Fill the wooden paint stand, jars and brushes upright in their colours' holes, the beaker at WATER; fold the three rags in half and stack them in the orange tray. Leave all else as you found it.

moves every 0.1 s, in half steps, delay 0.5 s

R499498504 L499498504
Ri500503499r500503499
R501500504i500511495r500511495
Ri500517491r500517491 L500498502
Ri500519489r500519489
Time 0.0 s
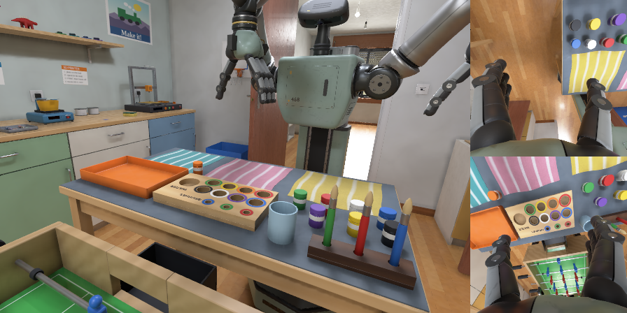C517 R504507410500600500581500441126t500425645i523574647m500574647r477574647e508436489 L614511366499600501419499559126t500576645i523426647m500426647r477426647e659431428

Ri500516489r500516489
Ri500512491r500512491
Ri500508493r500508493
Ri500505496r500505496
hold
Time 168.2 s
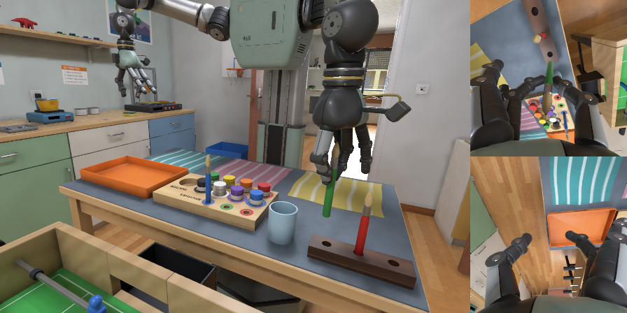C517 R401512487500600500589500454056t500462645i523599632m500536647r477599632e398413557 L540537353504600503422505438009t500514644i523423645m500488646r477422645e588435398

L440498545
L440498545
L440498543
L442500543
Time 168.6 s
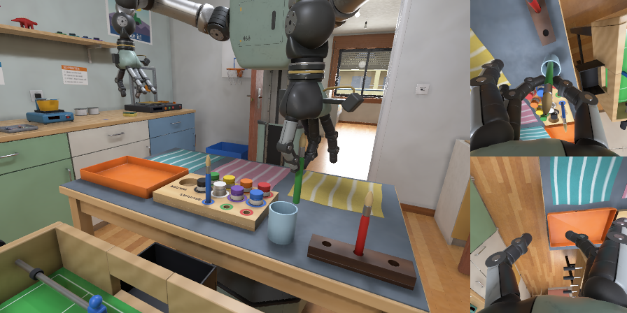C517 R400512487500600500589500454056t500462645i523599632m500536647r477599632e398413557 L527536362504600503422505438009t500514644i523423645m500488646r477422645e583435397

L440498543
L442498543e448496505
L443504541e444488508
L451512537
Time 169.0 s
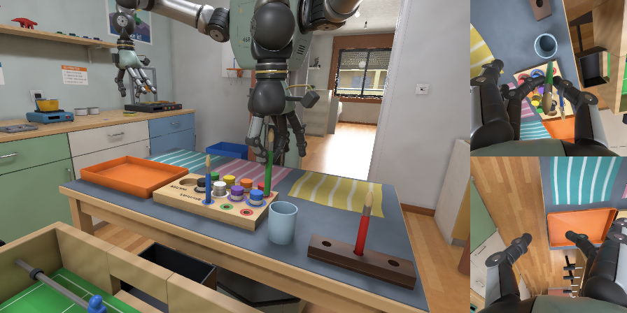C517 R400512487500600500589500454056t500462645i523599632m500536647r477599632e399414557 L514536371504600503422505438009t500514644i523423645m500488646r477422645e575434397

L466526525
L482538514
L495544507
L502538502
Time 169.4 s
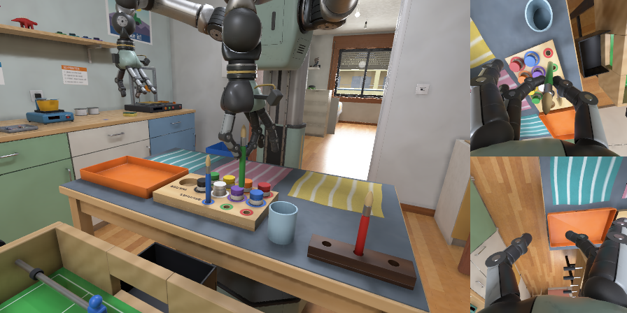C517 R400511487500600500589500454056t500462645i523599632m500536647r477599632e399414557 L501536380504600503422505438009t500514644i523423645m500488646r477422645e565434398

L504530501
L504522501
L502516502
L502510500
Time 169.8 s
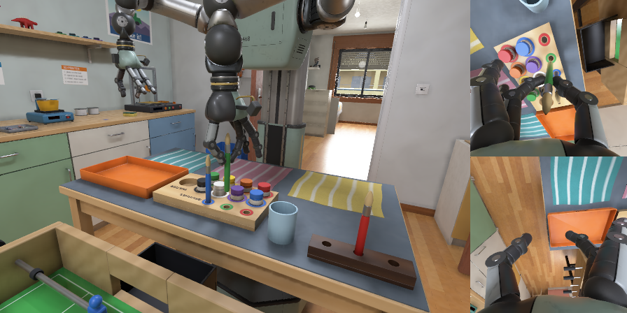C517 R400512487500600500589500454056t500462645i523599632m500536647r477599632e399414557 L494543385505600503422506438009t500514644i523423645m500488646r477422645e556436400

hold
L502500502
hold
hold
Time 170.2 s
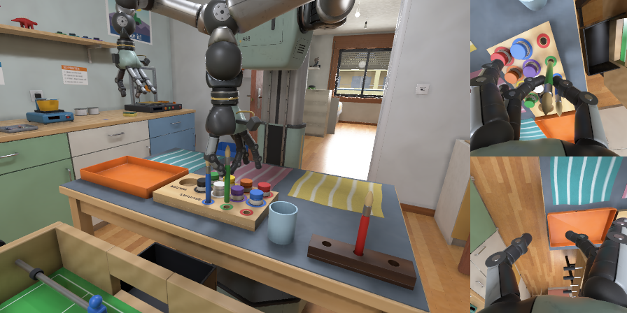C517 R400512487500600500589500454056t500462645i523599632m500536647r477599632e399414557 L494549385504600503422505438009t500514644i523423645m500488646r477422645e555441400

hold
hold
hold
L504498499
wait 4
L502500502
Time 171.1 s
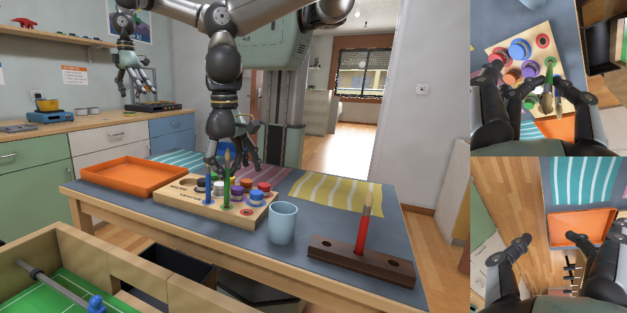C517 R400512487500600500589500454056t500462645i523599632m500536647r477599632e399414557 L494550385504600503422505438009t500514644i523423645m500488646r477422645e554442400

L502504502
L502508502
L502508502
L502506502
L502504502
L504502501
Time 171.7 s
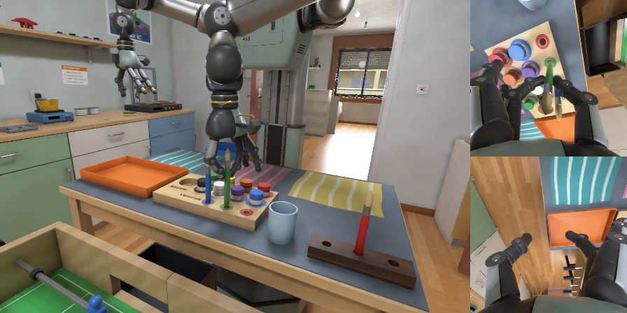C517 R400512487500600500589500454056t500462645i523599632m500536647r477599632e399414557 L494550385504600503422505438009t500514644i523423645m500488646r477422645e555442400

hold
L502500502
hold
hold
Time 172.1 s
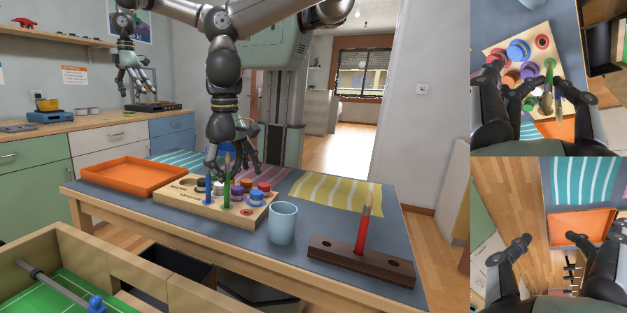C517 R400512487500600500589500454056t500462645i523599632m500536647r477599632e399414557 L494552385504600503422505438009t500514644i523423645m500488646r477422645e554443400

L502500502
L502502502
L502506502
L502508500
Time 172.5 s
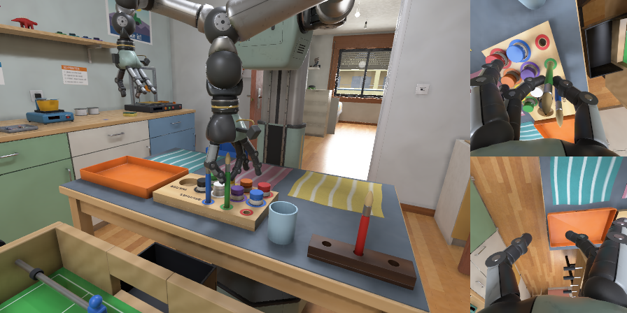C517 R400512487500600500589500454056t500462645i523599632m500536647r477599632e399414557 L494553385504600503422505438009t500514644i523423645m500488646r477422645e554443400

L502510502
L502510502
L502508502
L502504502
hold
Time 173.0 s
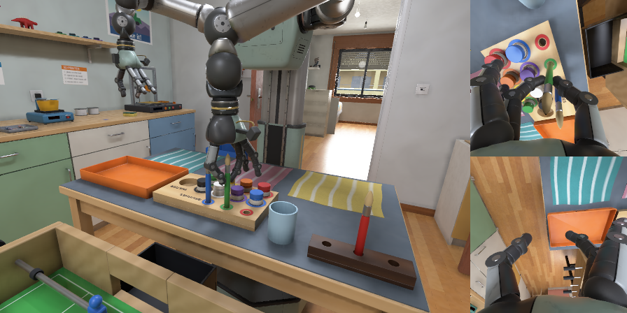C517 R400512487500600500589500454056t500462645i523599632m500536647r477599632e399414557 L494554385504600503422505438009t500514644i523423645m500488646r477422645e554444400

hold
Lt500491496m500514494
Lt500497499m500505499
Lt500501500m500499500
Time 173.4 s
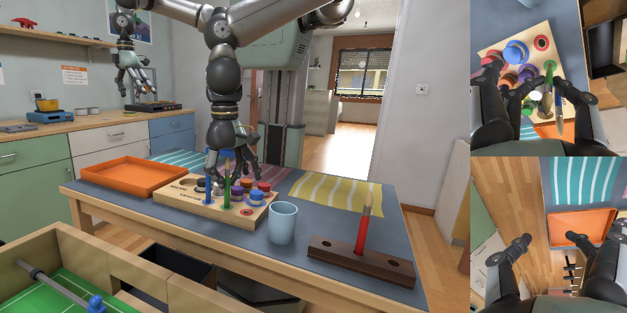C517 R400512487500600500589500454056t500462645i523599632m500536647r477599632e399414557 L494556385504600503422505438009t500514644i523423645m500488646r477422645e553445401

hold
L502500502t500501500
Lt500501500m500500499
Lt500503500i500497499m500497500r500497499
Lt500508500i500490495m500492500r500490495
Lt500511500i500486493m500489500r500486492
Lt500512500i500486492m500488500r500486492
Li500488492r500487491
Li500489492r500489492
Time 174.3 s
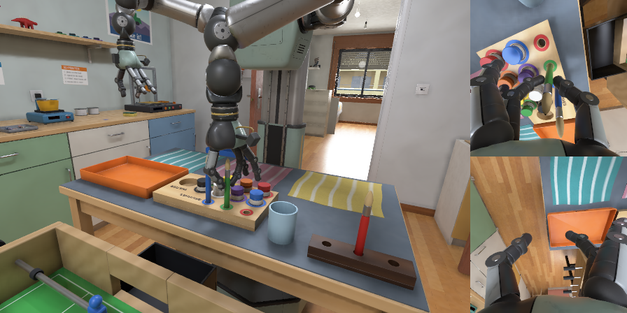C517 R400512487500600500589500454056t500462645i523599632m500536647r477599632e399414557 L494556385504600503422505438013t500516645i523423645m500486646r477422645e553445401

hold
Li500495496r500496496
hold
Li500499499r500497497
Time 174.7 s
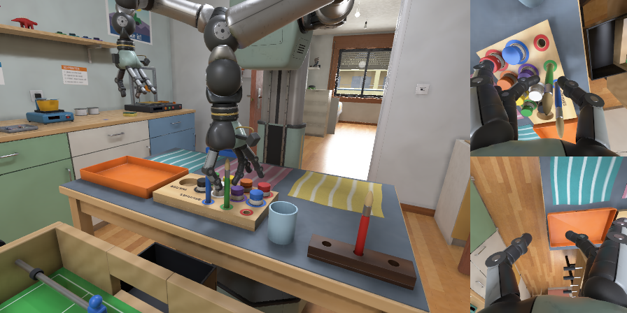C517 R400512487500600500589500454056t500462645i523599632m500536647r477599632e399414557 L494556385504600503422505438032t500526645i523409638m500476646r477409638e553445401

Lr500498498
hold
hold
L502492502i500498498
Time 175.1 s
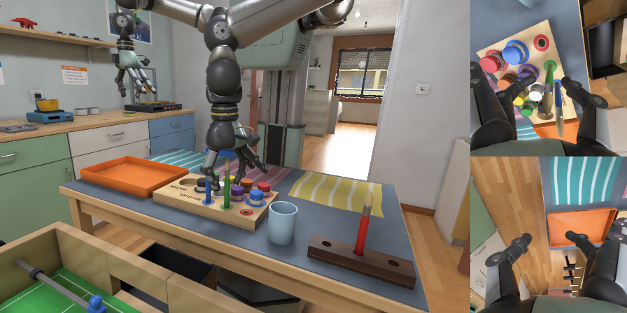C517 R400512487500600500589500454056t500462645i523599632m500536647r477599632e399414557 L494556385504600503422505438041t500530645i523398630m500472646r477400632e553445401

L502484502r500495496
L502472502
L502460502
L502446502r500497497
L504434501
L508422498r500498498
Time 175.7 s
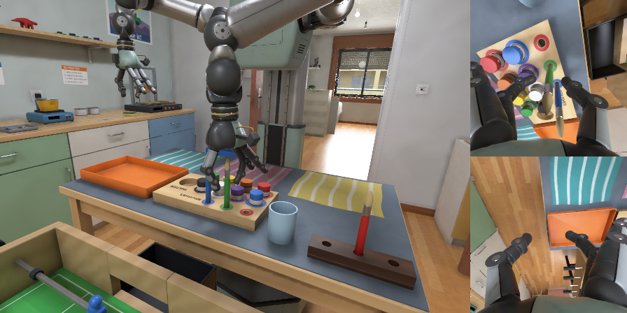C517 R400512487500600500589500454056t500462645i523599632m500536647r477599632e399414557 L494556385504600503422505438042t500531645i523399631m500471646r477402634e553445401

L515422493r500497497e514452499
L540448477
L564476462
L578496455
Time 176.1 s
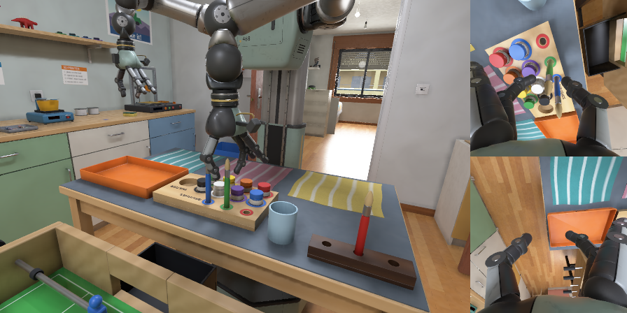C517 R400512487500600500589500454056t500462645i523599632m500536647r477599632e399414557 L494548385504600503422505438042t500531645i523399631m500471646r477399631e555441400

L580500451
L580504451
L576502453
L578502455
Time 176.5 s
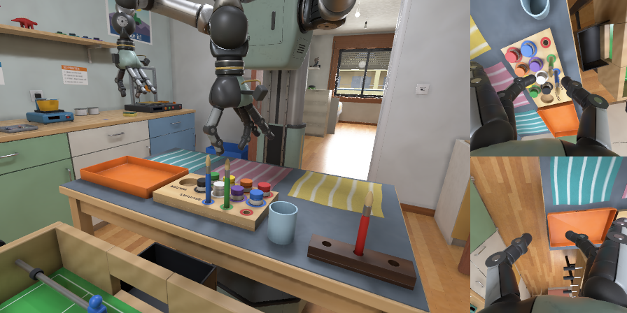C517 R400512487500600500589500454056t500462645i523599632m500536647r477599632e399414557 L498533383504600503422505438042t500531645i523399631m500471646r477400631e561431399

L578502455
L576500453
L576500453e527498503
L576502453e525498503
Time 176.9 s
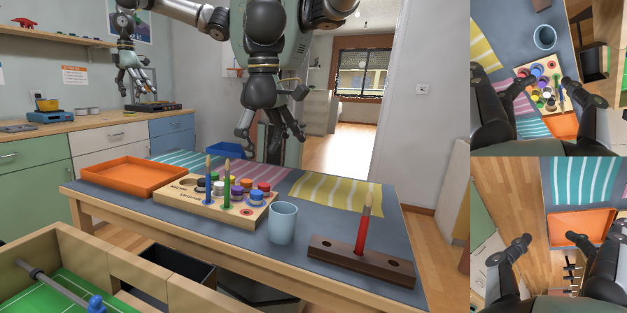C517 R400512487500600500589500454056t500462645i523599632m500536647r477599632e399414557 L514533372504600503422505438042t500531645i523399631m500471646r477400631e574431398

L573502456e519502502
L569502459
L560500465
L550500473
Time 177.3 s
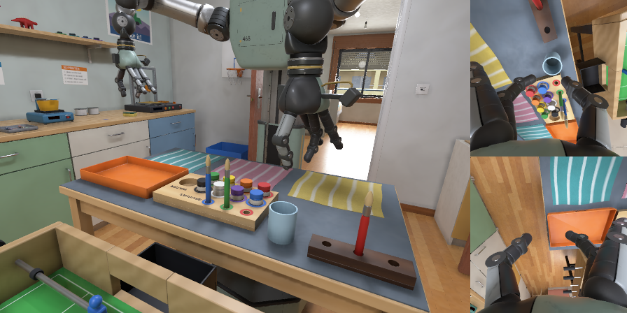C517 R400512487500600500589500454056t500462645i523599632m500536647r477599632e399414557 L531534361504600503422505438042t500531645i523399631m500471646r477400631e584431398

L539498480
L526498486
L517498492
L509498496
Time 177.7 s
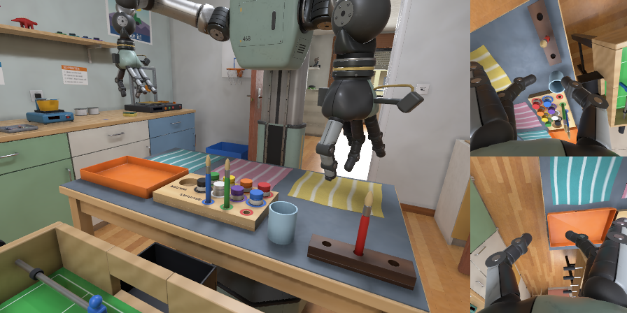C517 R400512487500600500589500454056t500462645i523599632m500536647r477599632e398414557 L546535351504600503422505438042t500531645i523399631m500471646r477400631e590431399

hold
hold
hold
hold
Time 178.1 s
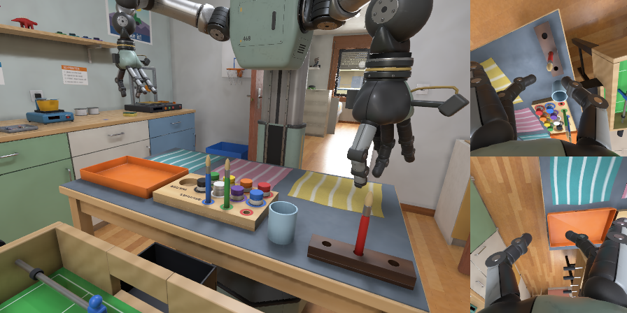C517 R401512487500600500589500454056t500462645i523599632m500536647r477599632e399414557 L555535346504600503422505438042t500531645i523399631m500471646r477400631e592432399

hold
L499498504
hold
L499498504
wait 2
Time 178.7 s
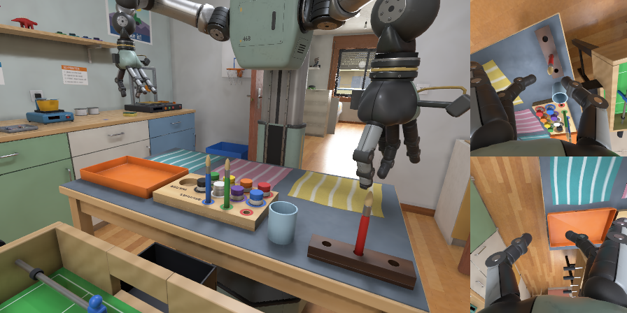C517 R401512487500600500589500454056t500462645i523599632m500536647r477599632e399414557 L556535345504600503422505438042t500531645i523399631m500471646r477400631e592432399

L500502502
L500508502
L500514502
L500520502
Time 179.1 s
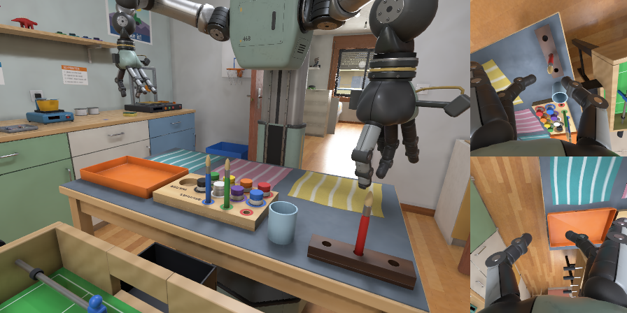C517 R401512487500600500589500454056t500462645i523599632m500536647r477599632e399414557 L555535345504600503422505438042t500531645i523399631m500471646r477400631e592432399

L500530502e489528496
L500538502e487532495
L502542502e483530497
L500542502
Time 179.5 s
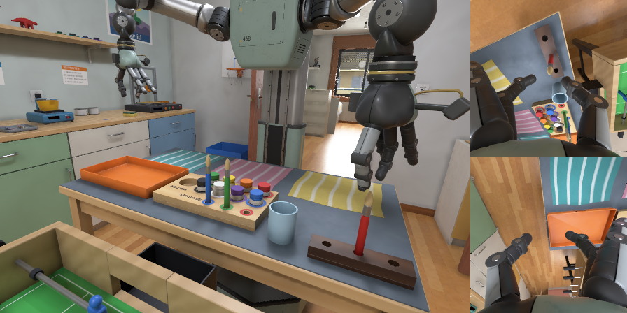C517 R401512487500600500589500454056t500462645i523599632m500536647r477599632e399414557 L555536345504600503422505438042t500531645i523399631m500471646r477400631e592433399

L501542504
L500540502
L500534502
L500526502
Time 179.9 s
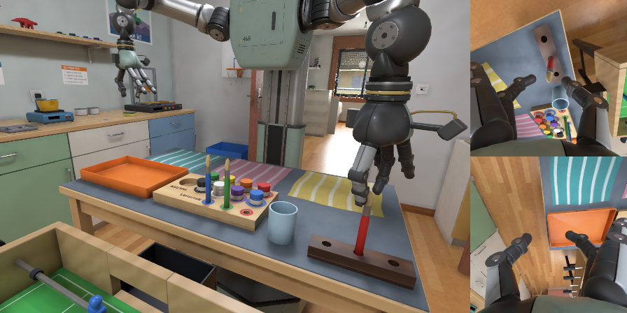C517 R401512487500600500589500454056t500462645i523599632m500536647r477599632e399414557 L555544345504600503422505438042t500531645i523399631m500471646r477400631e591437398

L503516504
L502508502
L500502502
hold
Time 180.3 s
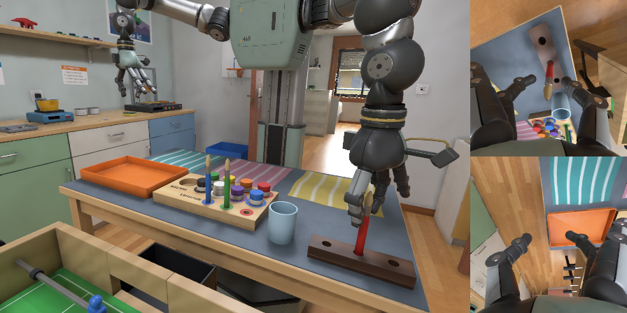C517 R401512487500600500589500454056t500462645i523599632m500536647r477599632e399414557 L555553345504600503422505438042t500531645i523399631m500471646r477400631e588443398

hold
hold
Lt500497500i500498498m500503500r500498498
Lt500495500m500505500
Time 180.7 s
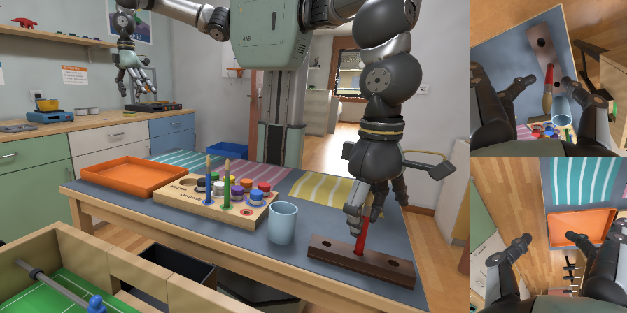C517 R401512487500600500589500454056t500462645i523599632m500536647r477599632e399414557 L555557345504600503422505438042t500531645i523399631m500471646r477400631e587445398

hold
Lt500495500i500498498m500505500r500497497
Lt500495500m500505500
Lt500495500m500505500
Lt500495500m500505500
Lt500496500m500505500
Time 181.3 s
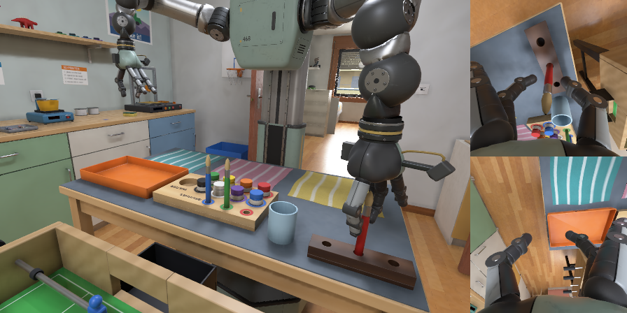C517 R400512487500600500589500454056t500462645i523599632m500536647r477599632e399414557 L555557345504600503422505438038t500529645i523399631m500474646r477400632e587445398

Lt500496500m500505500
Lt500496500m500505500
Lt500496500m500505500
Lt500496500m500505500
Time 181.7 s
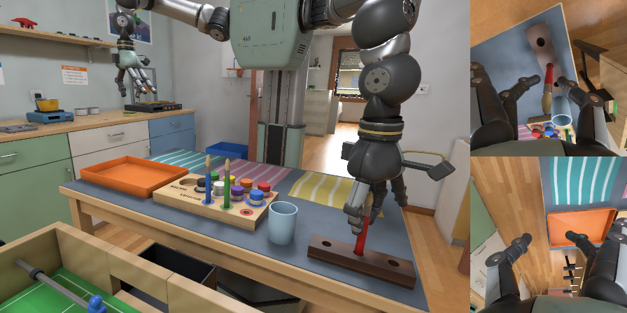C517 R401512487500600500589500454056t500462645i523599632m500536647r477599632e399414557 L555557345504600503422505438026t500523645i523400631m500479646r477401632e587445398

Lt500496500m500505500
Lt500498499i500498498m500504498r500497497
Lt500494497i500501500m500511495r500499499
Lt500489495i500504503m500518491r500502502
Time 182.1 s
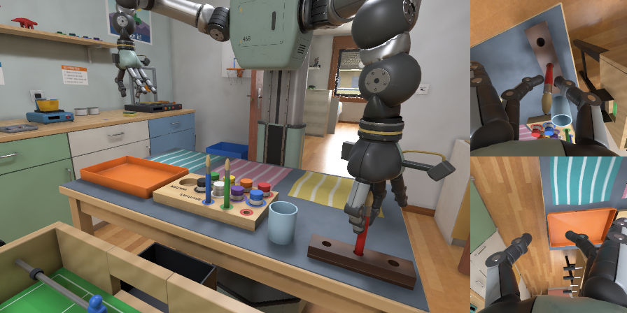C517 R401512487500600500589500454056t500462645i523599632m500536647r477599632e399414557 L555557345504600503422505438016t500518645i523400631m500485646r477401632e587445398

Lt500488495i500506504r500505504
Li500505503m500518492r500506504
Li500503502r500506504
Lr500506504
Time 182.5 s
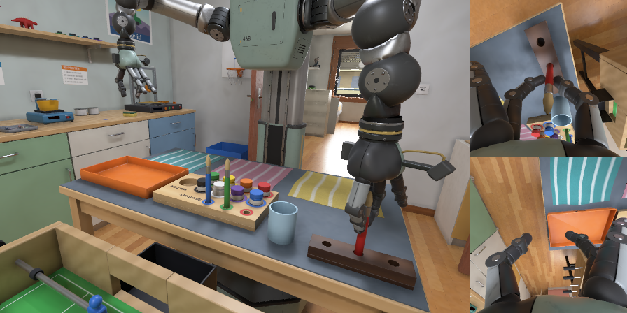C517 R401512487500600500589500454056t500462645i523599632m500536647r477599632e399414557 L555557345504600503422505438011t500516645i523400632m500488647r477401633e587445398

Li500499499r500507504
L502496502
L500492502r500505503
L500486502r500505503
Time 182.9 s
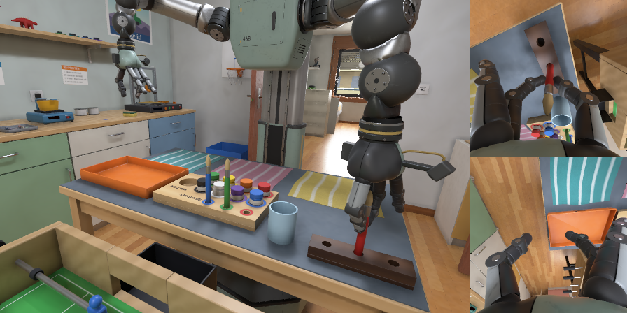C517 R401512487500600500589500454056t500462645i523599632m500536647r477599632e399414557 L555557345504600503422505438009t500515644i523411640m500489646r477408637e587445398

L501480504
L501472504
L501464504
L502456502
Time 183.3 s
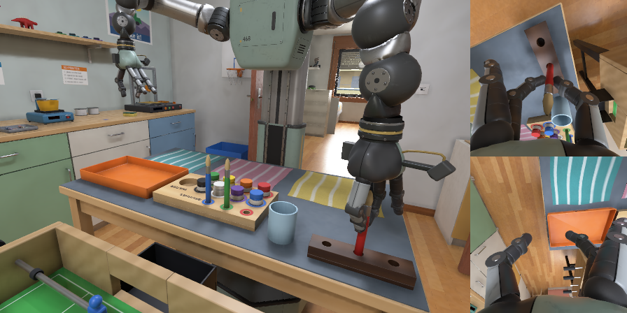C517 R401512487500600500589500454056t500462645i523599632m500536647r477599632e399414557 L555556345504600503422505438009t500515644i523415643m500489646r477415642e587445398

L500448502
L497444507
L492440510
L475448519
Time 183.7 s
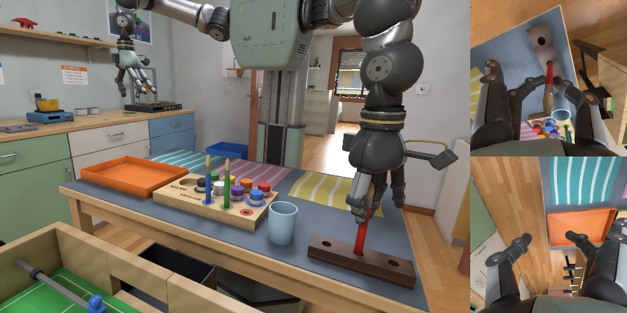C517 R401512487500600500589500454056t500462645i523599632m500536647r477599632e399414557 L555552345504600503422505438009t500515644i523416643m500489646r477419644e588443398

L454472534
L442490543
L438496544
L438498544
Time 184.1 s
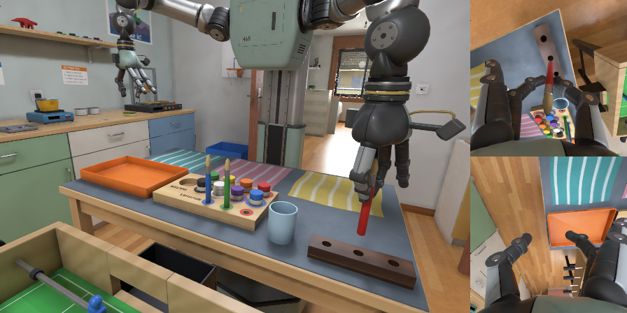C517 R401512487500600500589500454056t500462645i523599632m500536647r477599632e399414557 L555541345504600503422505438009t500515644i523416643m500489646r477419644e591438398

L440498545
L438498546
L438498546e460496496
L438498544
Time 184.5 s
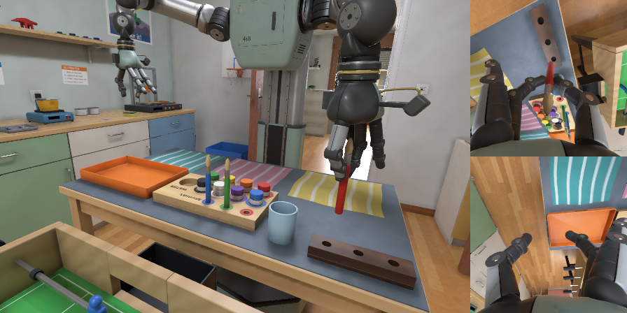C517 R401512487500600500589500454056t500462645i523599632m500536647r477599632e399414557 L545536352504600503422505438009t500515644i523416643m500489646r477419644e591434399

L440498543
L440498543
L440498543
L442502543
